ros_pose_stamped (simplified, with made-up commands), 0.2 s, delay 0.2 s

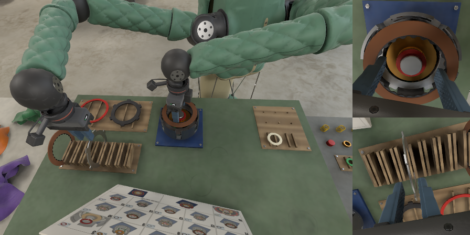R 513 -773 166, 0 0 -100, -31 -95 0, 22. L 458 -458 112, 0 0 -100, -86 50 0, 73. Camera 838 -536 629, -56 10 -82, 24 97 -5
right_pose: {position: {x: 0.5135, y: -0.7730, z: 0.1662}, orientation: {x: -0.987, y: 0.159, z: 0.000, w: 0.002}}
right_gripper: {position: 0.0217}
left_pose: {position: {x: 0.4580, y: -0.4577, z: 0.1121}, orientation: {x: 0.498, y: -0.867, z: 0.000, w: 0.002}}
left_gripper: {position: 0.0725}

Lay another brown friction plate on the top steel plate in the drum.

right_pose: {position: {x: 0.5127, y: -0.7732, z: 0.1399}, orientation: {x: -0.987, y: 0.159, z: 0.000, w: 0.003}}
left_pose: {position: {x: 0.4578, y: -0.4575, z: 0.0895}, orientation: {x: 0.498, y: -0.867, z: 0.000, w: 0.003}}
left_gripper: {position: 0.0749}
